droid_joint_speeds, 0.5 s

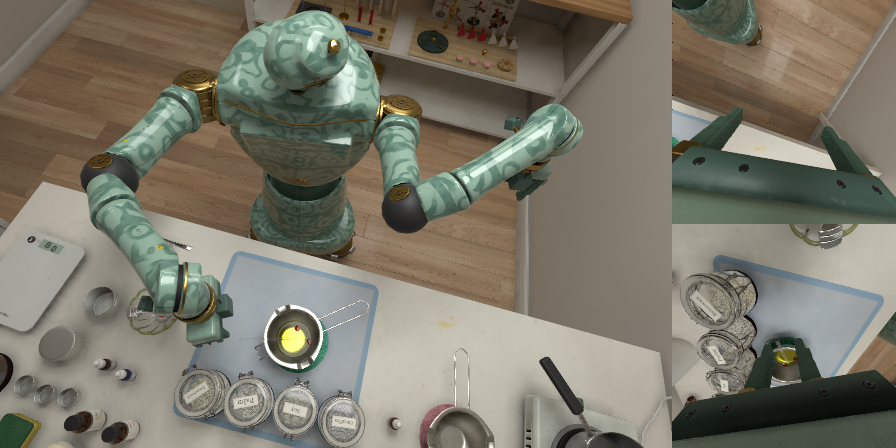R joints 124 19 -87 67 -116 114 86, 660 -90 172, 6 14 -99, -95 -28 -10, 30. L joints 125 -5 58 120 5 141 1, 318 473 240, 0 0 -100, 0 100 0, 110. Torso joints 122. Base. Camera 781 82 913, -45 4 -89, -8 99 9

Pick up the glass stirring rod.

[-0.07, -0.15, 0.04, -0.16, 0.02, -0.08, 0.02, 0.73, 0.00, 0.00, 0.00, 0.00, 0.00, 0.00, 0.00, 0.00, 0.000, 0.000, 0.000, 0.000]
